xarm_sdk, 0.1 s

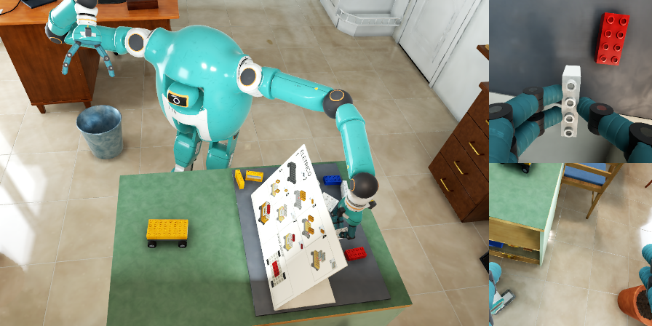R 306 -261 1193, 57 29 -77, 68 -69 25, 126, tips 0 -75 146, 12 74 147, -12 74 147. L 363 700 964, 1 0 -100, 76 65 1, 9, tips 0 13 145, 12 -13 146, -12 -13 146. Base. Camera 1075 598 1964, -62 -22 -75, -41 91 8
right.set_servo_cartesian([305.7, -260.6, 1193.1, 162.2, -36.2, 55.6])
right.set_gripper_position(850)
right.move_thumb(0.0, -74.9, 145.6)
right.move_index(11.5, 73.6, 146.7)
right.move_middle(-11.5, 73.6, 146.7)
left.set_servo_cartesian([362.5, 700.2, 963.8, 179.6, 0.3, 130.8])
left.set_gripper_position(62)
left.move_thumb(0.0, 13.2, 144.7)
left.move_index(11.5, -13.3, 146.3)
left.move_middle(-11.5, -13.0, 146.5)
base.move(0.0, 0.0, 0.0)

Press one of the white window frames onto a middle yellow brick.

right.set_servo_cartesian([305.7, -260.4, 1193.1, 162.2, -36.2, 55.6])
left.set_servo_cartesian([361.8, 700.0, 970.0, 179.7, 0.3, 130.9])
left.set_gripper_position(0)
left.move_thumb(0.0, -13.4, 130.0)
left.move_index(11.5, 7.6, 136.4)
left.move_middle(-11.5, 8.8, 135.7)
base.move(-0.1, 0.1, 0.0)
